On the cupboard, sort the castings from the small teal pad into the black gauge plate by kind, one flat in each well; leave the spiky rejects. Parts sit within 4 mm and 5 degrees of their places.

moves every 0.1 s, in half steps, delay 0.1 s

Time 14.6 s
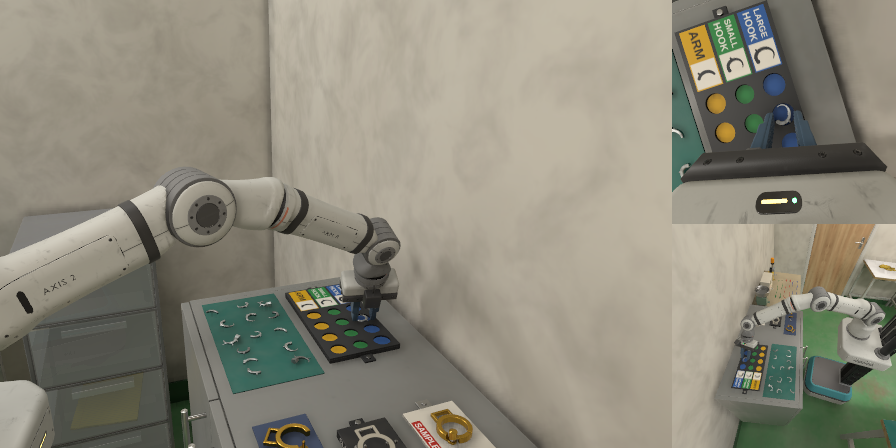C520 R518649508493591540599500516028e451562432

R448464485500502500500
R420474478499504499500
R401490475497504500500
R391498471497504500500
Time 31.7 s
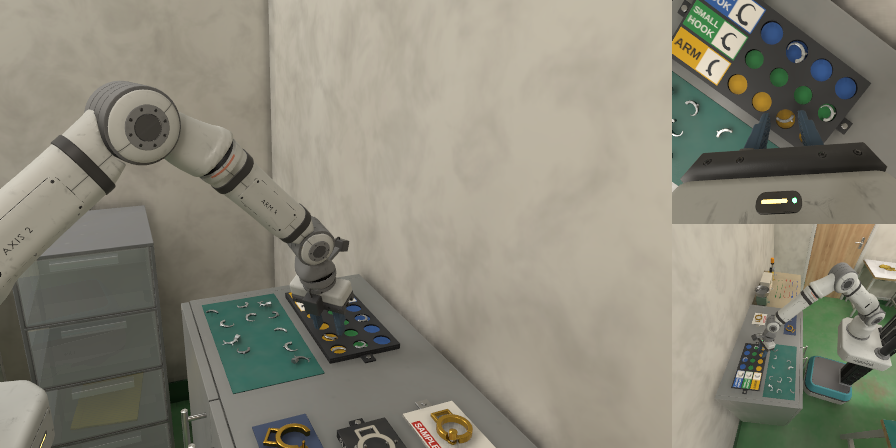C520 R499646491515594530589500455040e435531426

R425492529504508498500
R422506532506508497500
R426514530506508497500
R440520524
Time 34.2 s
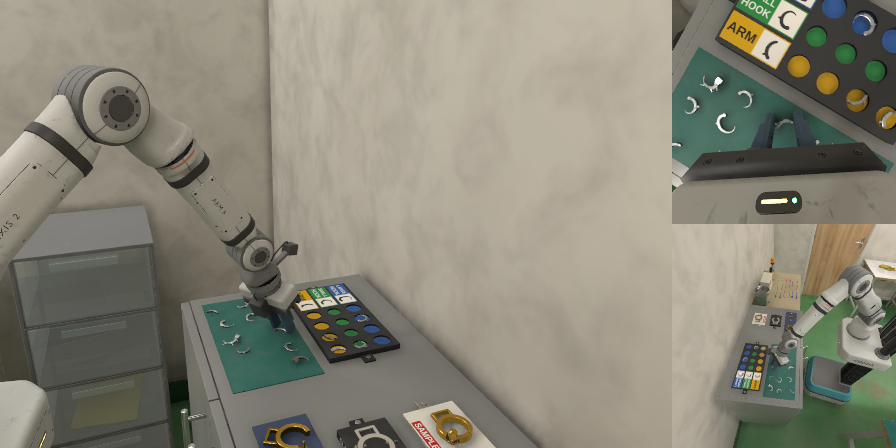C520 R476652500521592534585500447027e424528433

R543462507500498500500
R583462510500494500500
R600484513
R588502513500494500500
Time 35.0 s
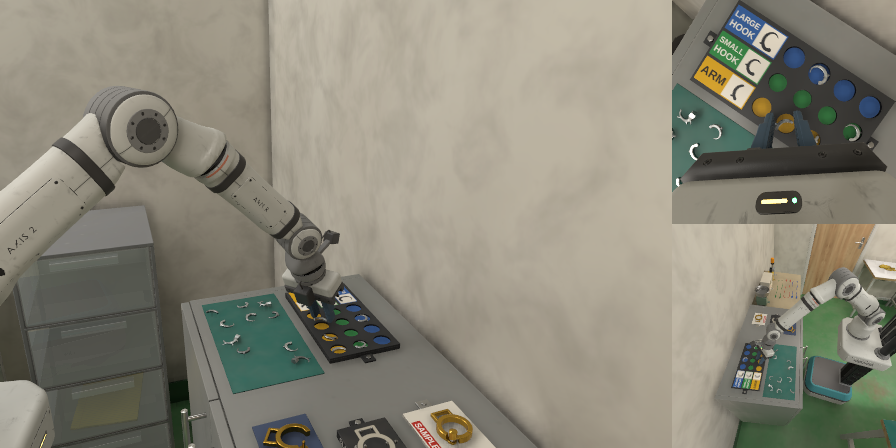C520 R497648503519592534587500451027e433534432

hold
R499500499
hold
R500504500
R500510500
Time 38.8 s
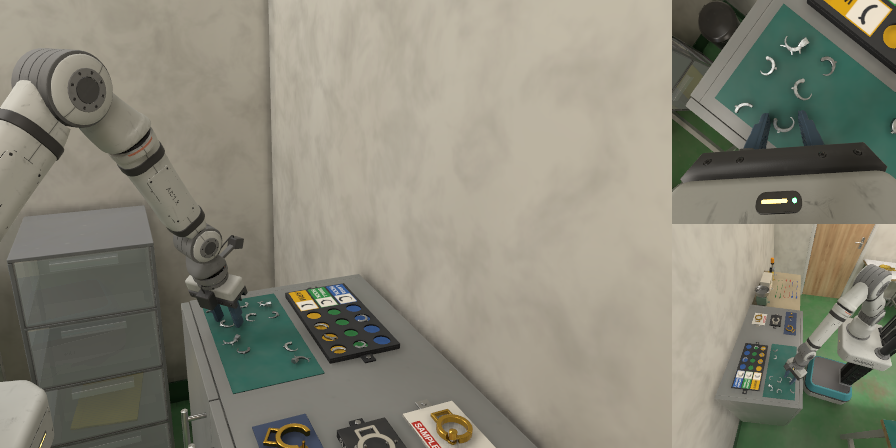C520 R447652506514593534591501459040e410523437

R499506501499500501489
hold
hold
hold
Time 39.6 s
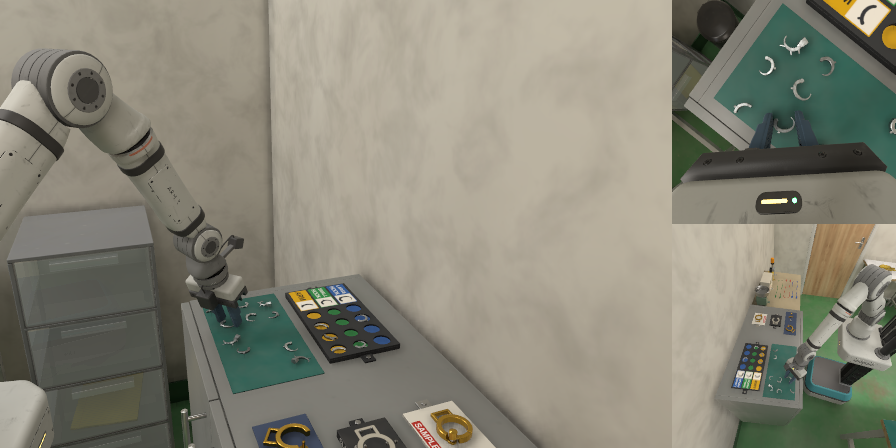C520 R447652506514593533591501459031e410523437

R501476501501500501500
R524462500
R549460496503502500500
R579466494504502498500
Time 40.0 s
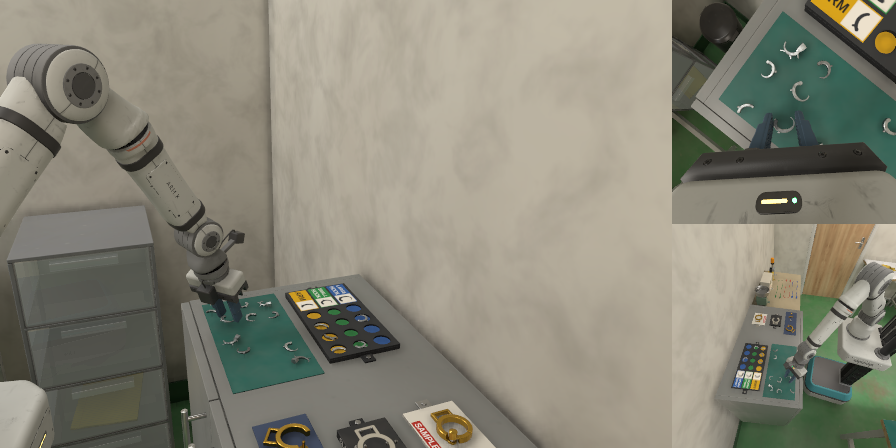C520 R448648506514593534591501459031e410521435

R599474493507502498500
R606486491507502498500
R607494492507502495500
R606498491507502495500
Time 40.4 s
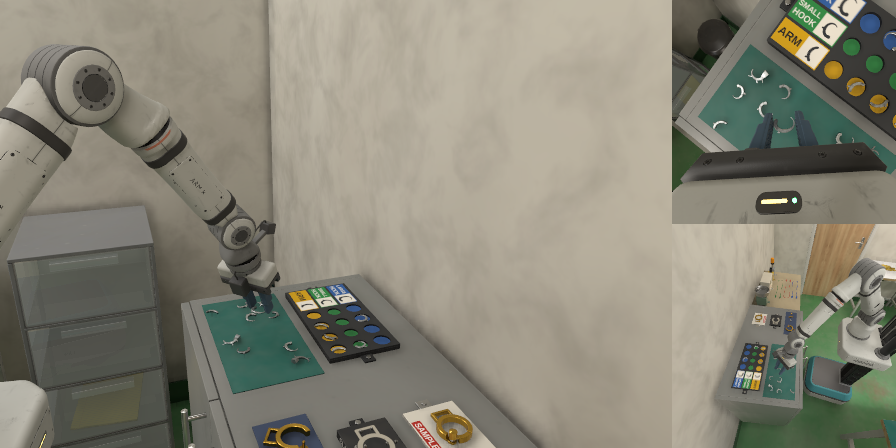C520 R466643504515592537591503458031e418522431

R607498492507502495500
R606500491506500497500
R607498492506500497500
R606498491506500497500
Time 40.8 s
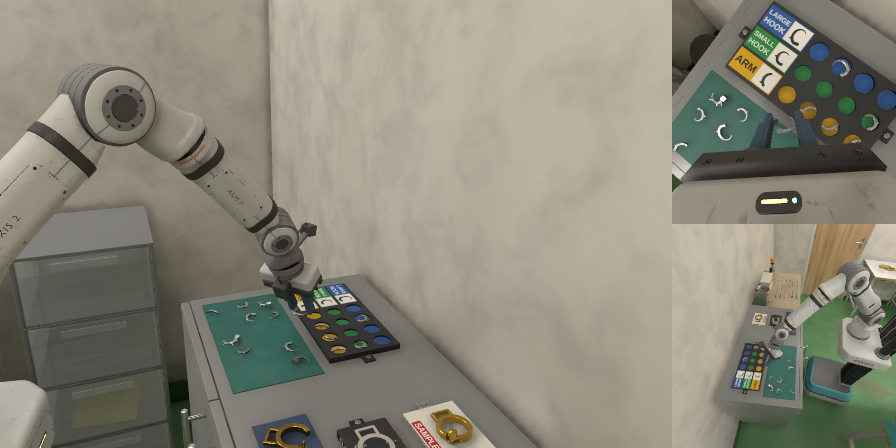C520 R488643503517590541590502457031e428528429

R606498491507498495500
R602504493507498495500
R597508494506498497500
R578516495506498497500
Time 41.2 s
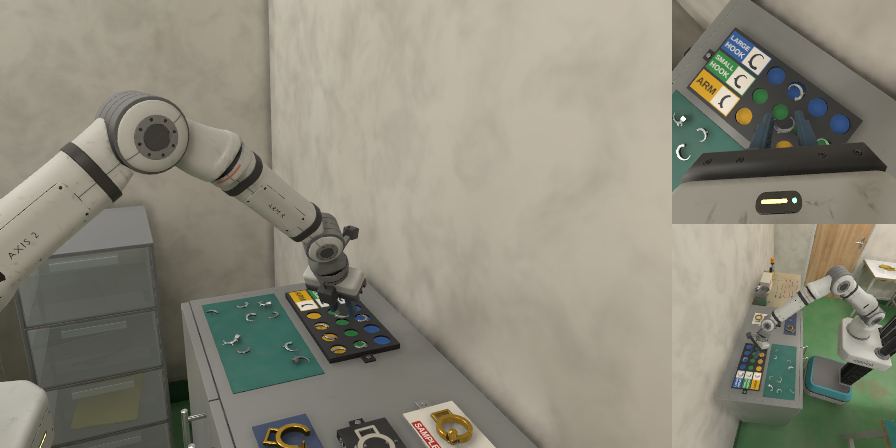C520 R510643501518587545591502458031e439536427

R558520496
R532520497
R514514499
R503508500
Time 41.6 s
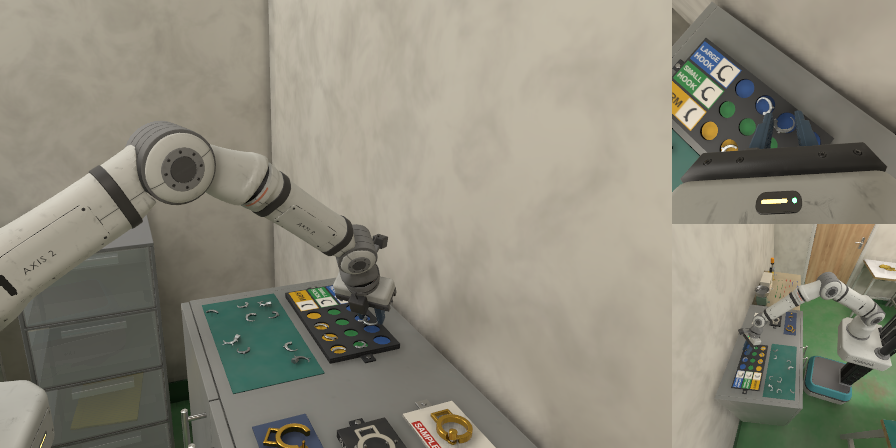C520 R522647500519586547591502459031e447545426

hold
hold
R500506500
R499512499
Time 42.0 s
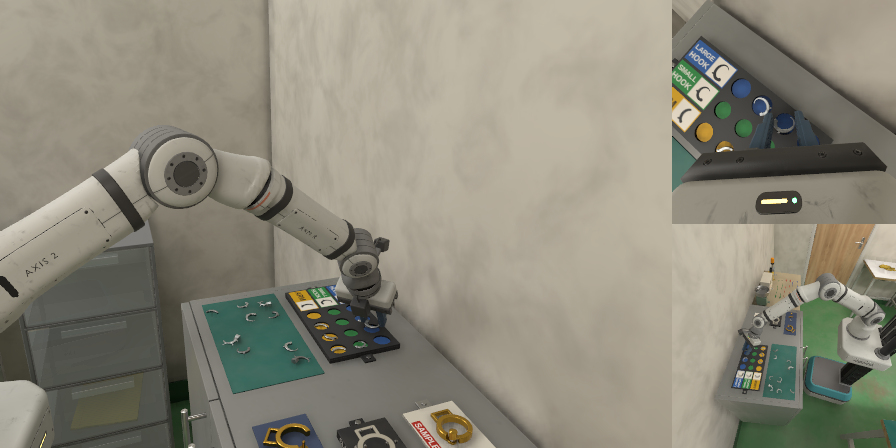C520 R523648500519586547591502459031e447546427

R499512499
R500508500500500500507
hold
hold
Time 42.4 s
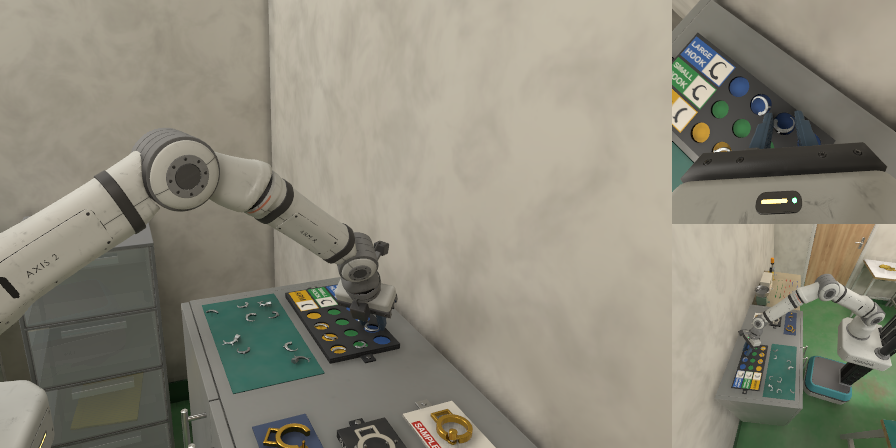C520 R523650500519586547591502459031e448547427

hold
R501500499
R501490499
R499476499500496497497
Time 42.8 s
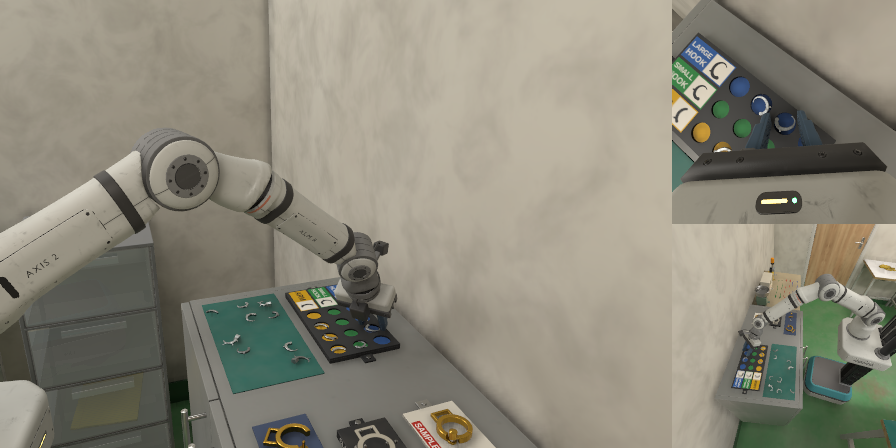C520 R523650500519586547591502459038e448547427

R489462498494482486500
R476460494486466474500
R463460493478448461500
R454462491471436455500
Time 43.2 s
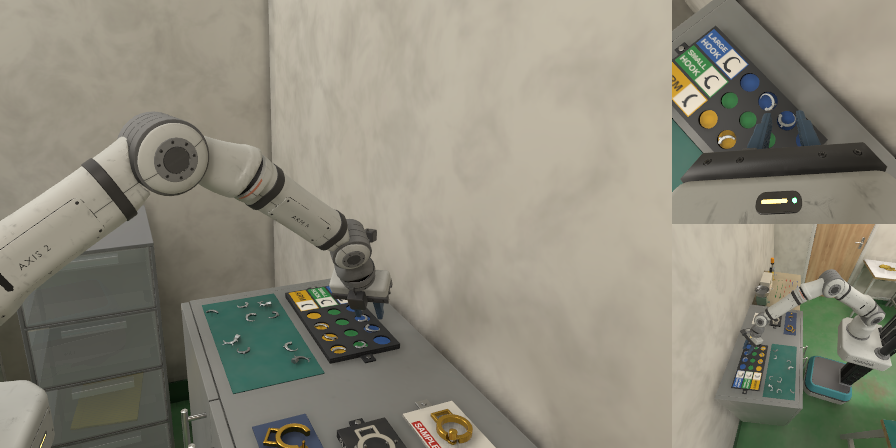C520 R520643499522586546596489475035e445542426

R450466490465428452500
R450470487464426453500
R450484487463426455500
R451496485461426459500
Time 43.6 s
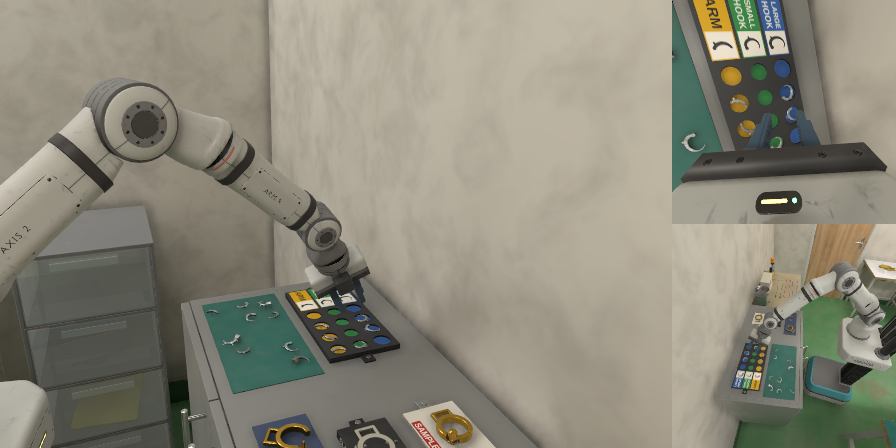C520 R510636497530587539586458530035e435531425

R453506484459426462500
R454506482457426464500
R454504482456426465500
R454504482456426468500
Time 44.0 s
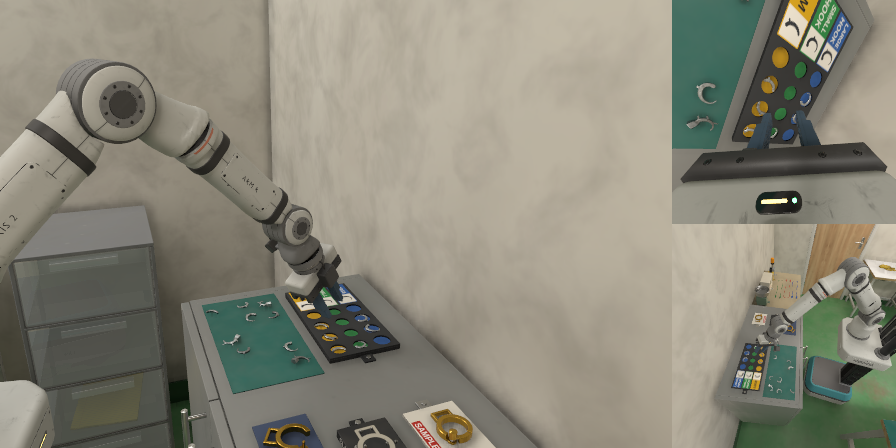C520 R500637494535588530544456578035e428525426

R458504481453424471500
R459504479451424474500
R459502479451424477500
R458502481451424480500
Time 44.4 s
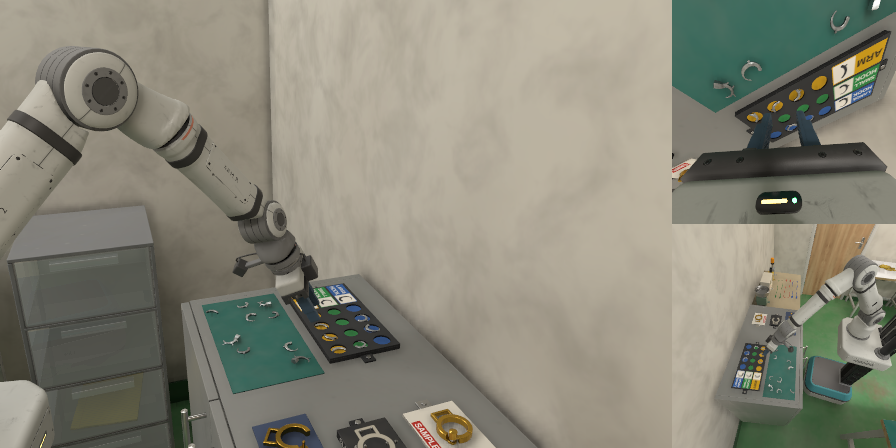C520 R492637490539589521487482598035e423521426

R461500481451422482500
R462500479451422485500
R464498480453422487500
R462498482453422489500
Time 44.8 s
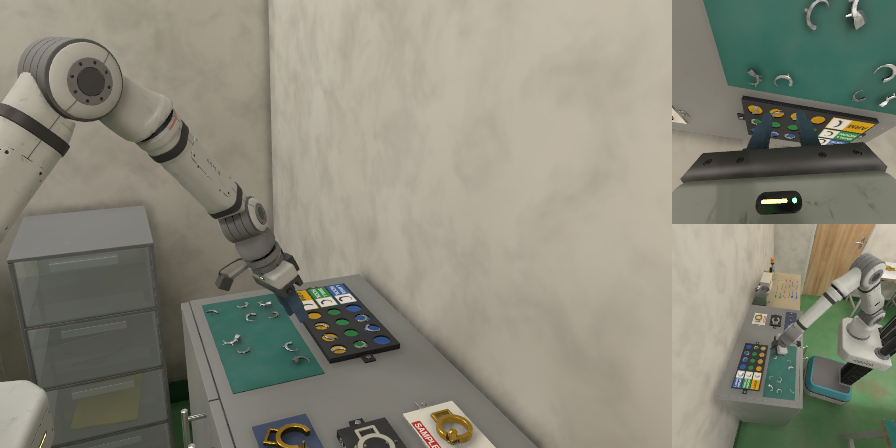C520 R484637486541591512437518576035e418519426

R464496483451422491500
R464498483450420495500
R467498486450420498500
R465498487452420499500
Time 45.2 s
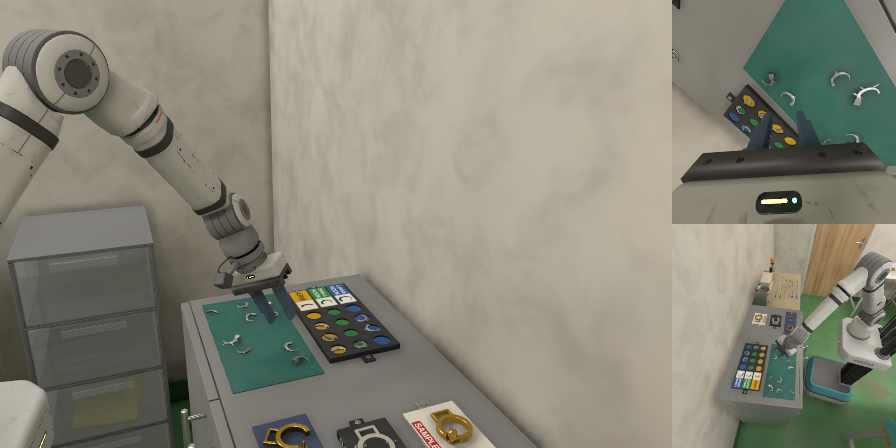C520 R477637482540591504410539521035e414517426

R465502487453418501500
R464508489453418504500
R466520490454418506500
R466532493457418509500
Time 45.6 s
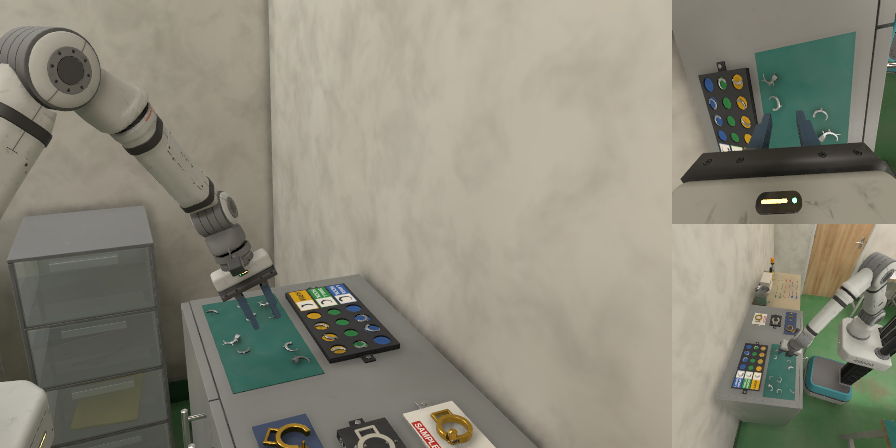C520 R470637480538592496416533457035e411516427

R464536495458420510500
R467534494461424510500
R473532494469438510500
R479528497479454508500
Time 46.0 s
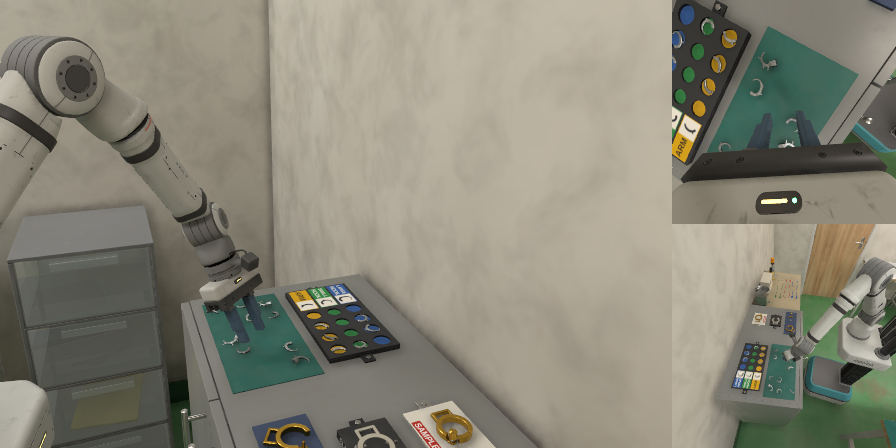C520 R463644479535593489451509413035e410519432

R489522498487474505500
R494516500494488503500
hold
R500502500
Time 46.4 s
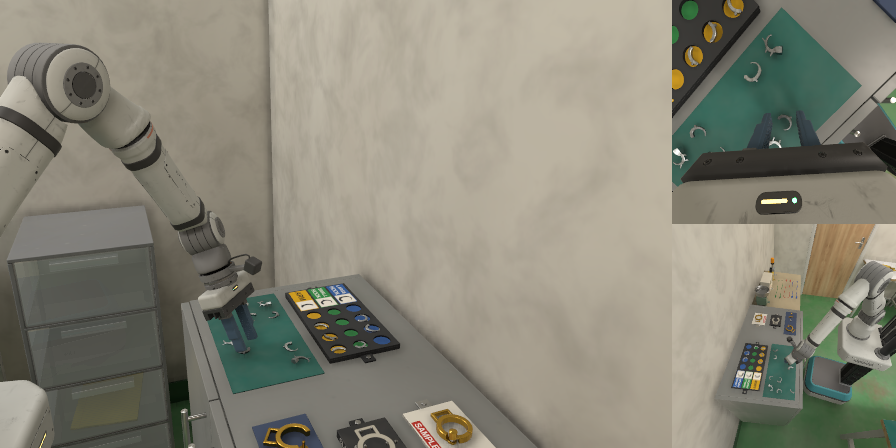C520 R461649478534593488467500406035e410521434

hold
hold
R506508497500502500497
R507514495499504499500
R507518495
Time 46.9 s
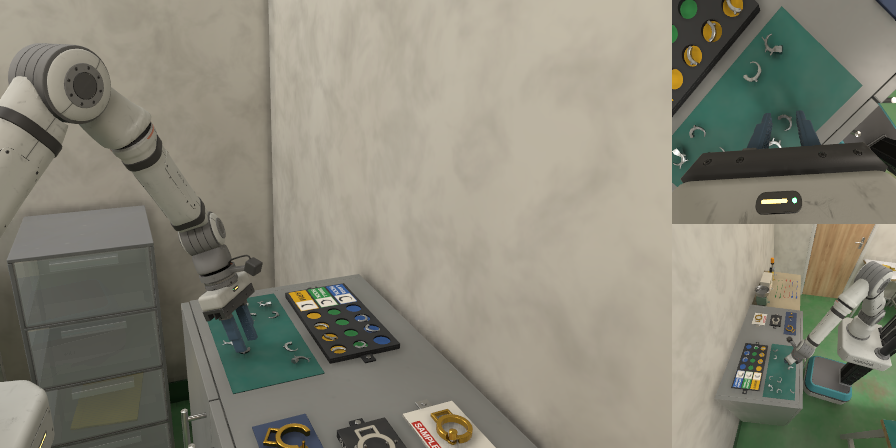C520 R461649478534593488466500406035e411521435

R501516499
R500510500
hold
hold
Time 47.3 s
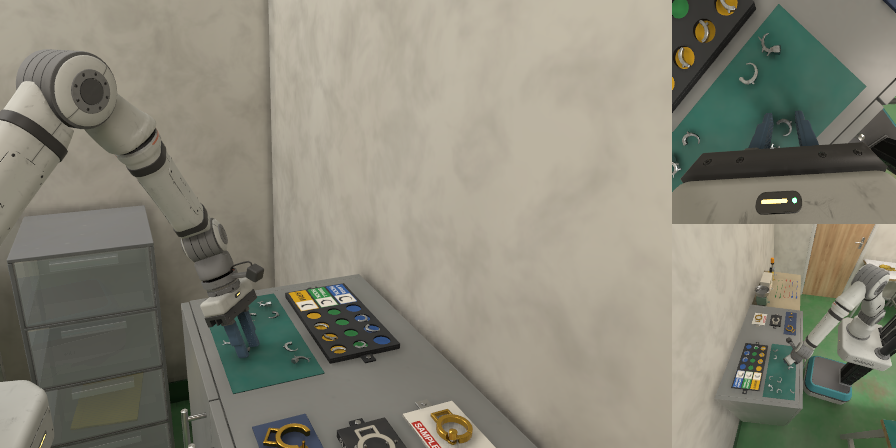C520 R462652478534593487465500406031e412523436

R500506500501500501488
hold
hold
R502506504501500499500
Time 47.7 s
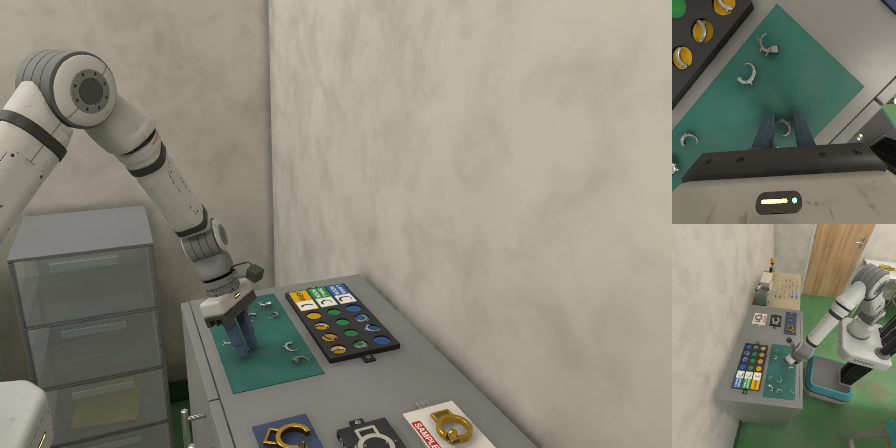C520 R461652477534593487465499406022e412523436

R502502504
R501490501
R504476504
R522462512
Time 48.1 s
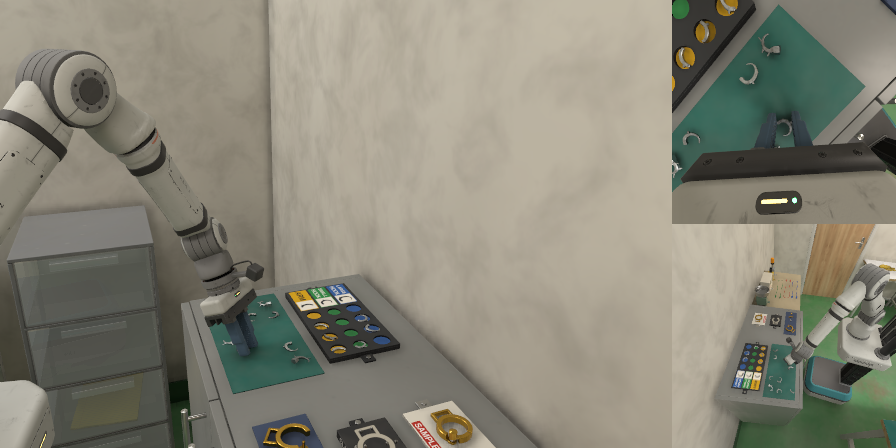C520 R462651478534593487465499406021e412523436

R544460524
R571470538500498500500
R586480546500496500500
R593488550501494499500
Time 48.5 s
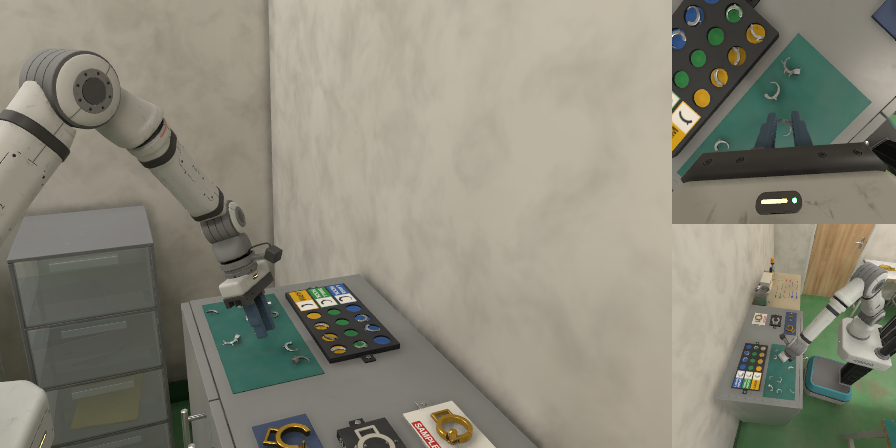C520 R472644483534593487466500406021e414523435

R594494551501494499500
R594498551500494500500
R594500551500494500500
R591504548501494499500
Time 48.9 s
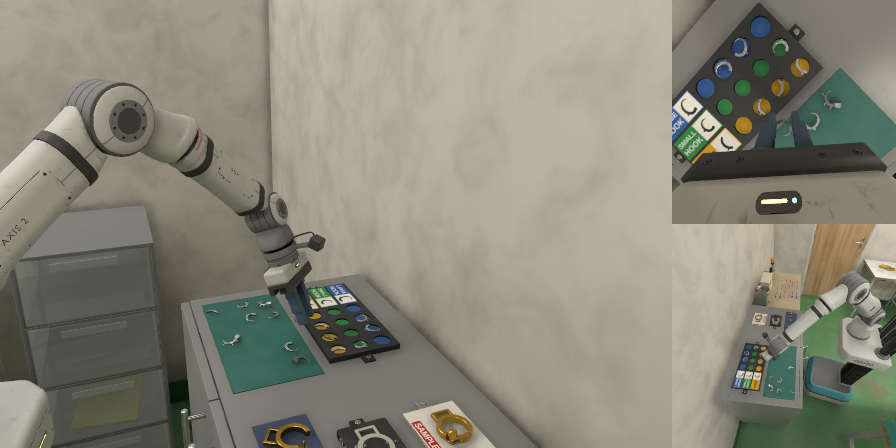C520 R491643494534593488469499405021e423532439

R584508547501494499500
R568516538501494499500
R552522529
R529520516
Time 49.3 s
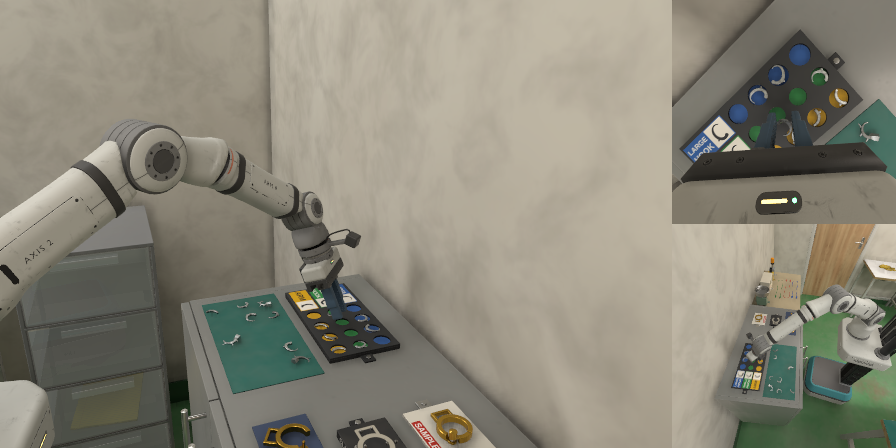C520 R507646502534593490473500404021e432547443

R513516506
hold
R500502500
hold
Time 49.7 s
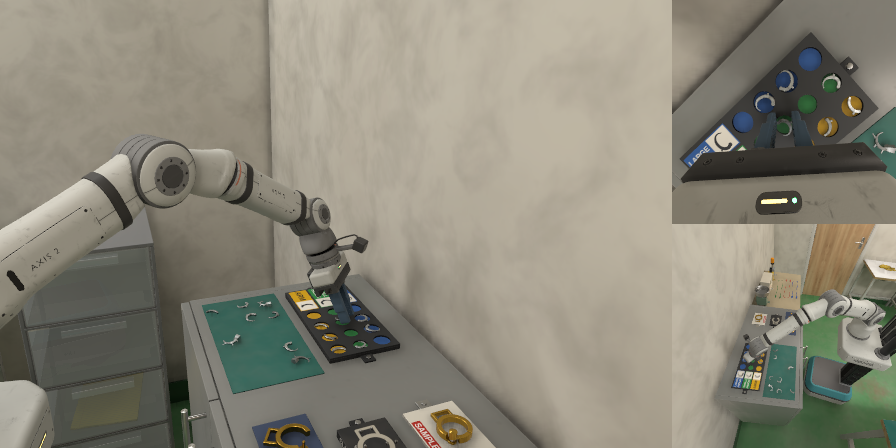C520 R510648503535593491473500404021e435553445

hold
R501504499
R503508497
R504508498
R501506499500498500507
hold
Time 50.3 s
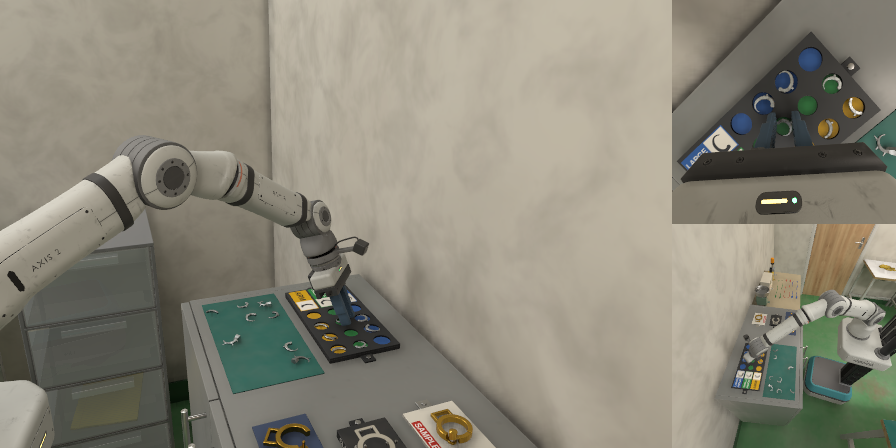C520 R510650503535593490473500404021e435553445

hold
R500502500
R500500500
R500490500
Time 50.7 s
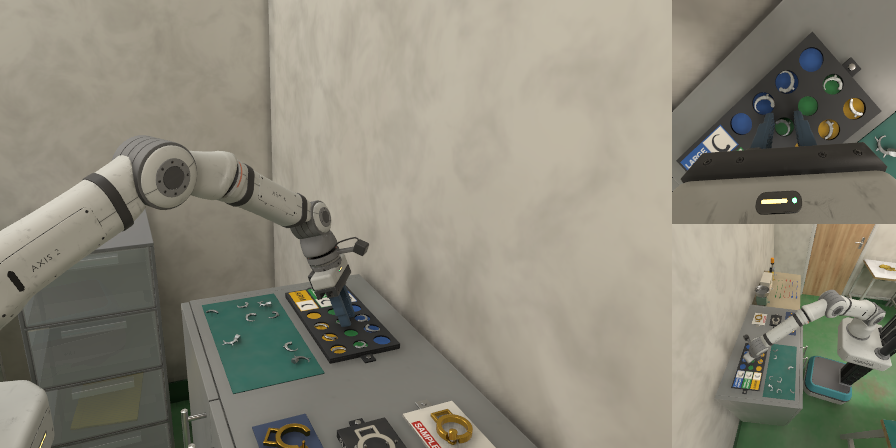C520 R510650503535593491474500403028e435553445

R497476500500500500515
R476464502
R451464506
R425476510500498500500
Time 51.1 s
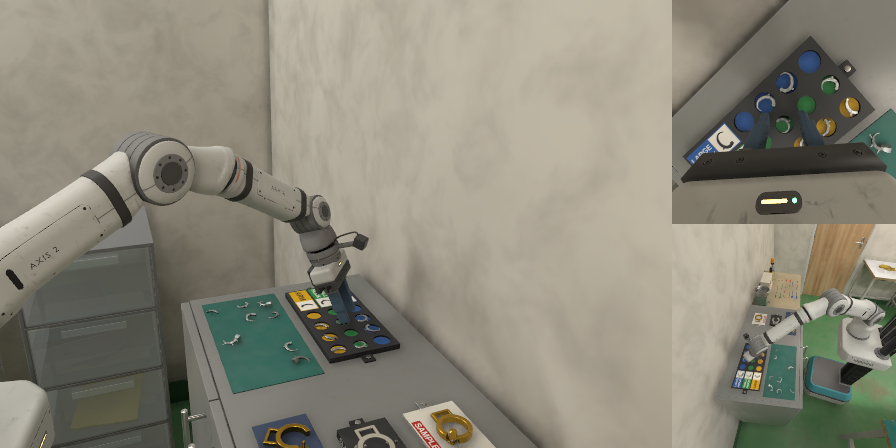C520 R509646503535593491474500403043e434550444

R410490513500496500500
R401500513500494500500
R400500514501494501500
R400500514501494501500
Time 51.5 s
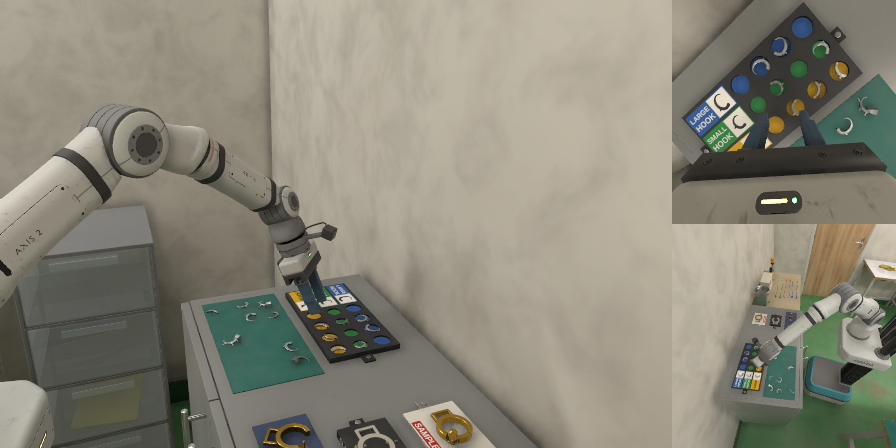C520 R492643506536593492477501403043e424540445

R403500514501494501500
R404506513500494500500
R410512513500494500500
R425518510
